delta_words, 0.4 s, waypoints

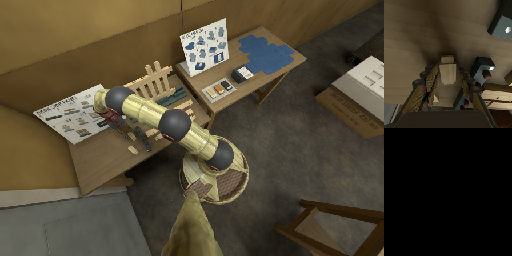R -471 927 340, 29 91 -29, 71 0 71, 43. Base. Camera 954, 1 92 39, 100 -1 0

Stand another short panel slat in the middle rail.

R down 2 tipaway 0 close 19 B500500500
